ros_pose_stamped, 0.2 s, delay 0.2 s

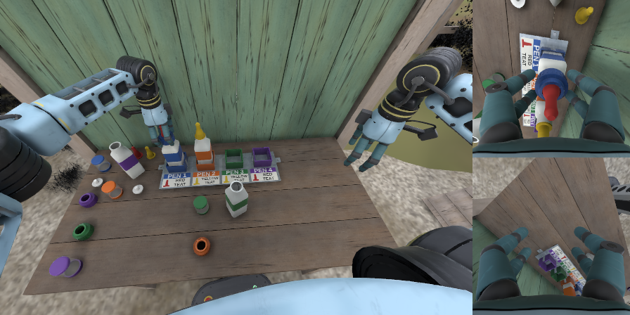R 345 -411 240, 0 1 -100, -73 68 0, 67, tips 19 -42 131, 19 42 131, -19 42 131, -19 -42 131. L 600 112 177, 0 0 -100, 100 -2 0, 46, tips 19 31 131, 19 -31 131, -19 -31 131, -19 30 131. Base. Camera 127 -20 614, 60 -14 -79, -24 -97 0
right_pose: {position: {x: 0.3446, y: -0.4108, z: 0.2397}, orientation: {x: -0.397, y: 0.918, z: 0.002, w: 0.002}}
right_gripper: {position: 0.0674}
right_thumb: {thumb_x: 0.0186, thumb_y: -0.0418, thumb_z: 0.1310}
right_index: {index_x: 0.0186, index_y: 0.0418, index_z: 0.1311}
right_middle: {middle_x: -0.0186, middle_y: 0.0418, middle_z: 0.1311}
right_ring: {ring_x: -0.0186, ring_y: -0.0419, ring_z: 0.1310}
left_pose: {position: {x: 0.6002, y: 0.1119, z: 0.1774}, orientation: {x: 0.716, y: 0.699, z: 0.000, w: 0.000}}
left_gripper: {position: 0.0457}
left_thumb: {thumb_x: 0.0187, thumb_y: 0.0310, thumb_z: 0.1307}
left_index: {index_x: 0.0186, index_y: -0.0309, index_z: 0.1312}
left_middle: {middle_x: -0.0186, middle_y: -0.0307, middle_z: 0.1308}
left_ring: {ring_x: -0.0186, ring_y: 0.0303, ring_z: 0.1306}
base: {forward: 0.0000, left: 0.0000, turn_left: 0.000}

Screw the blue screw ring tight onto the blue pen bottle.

right_pose: {position: {x: 0.3447, y: -0.4108, z: 0.2397}, orientation: {x: -0.397, y: 0.918, z: 0.002, w: 0.002}}
right_gripper: {position: 0.0681}
right_thumb: {thumb_x: 0.0186, thumb_y: -0.0425, thumb_z: 0.1311}
right_index: {index_x: 0.0186, index_y: 0.0422, index_z: 0.1311}
right_middle: {middle_x: -0.0186, middle_y: 0.0422, middle_z: 0.1311}
right_ring: {ring_x: -0.0186, ring_y: -0.0422, ring_z: 0.1310}
left_pose: {position: {x: 0.6002, y: 0.1114, z: 0.1773}, orientation: {x: 0.263, y: 0.965, z: -0.003, w: 0.001}}
left_gripper: {position: 0.0464}
left_thumb: {thumb_x: 0.0187, thumb_y: 0.0312, thumb_z: 0.1308}
left_index: {index_x: 0.0186, index_y: -0.0312, index_z: 0.1312}
left_middle: {middle_x: -0.0186, middle_y: -0.0314, middle_z: 0.1309}
left_ring: {ring_x: -0.0186, ring_y: 0.0306, ring_z: 0.1307}
base: {forward: 0.0000, left: 0.0001, turn_left: 0.000}
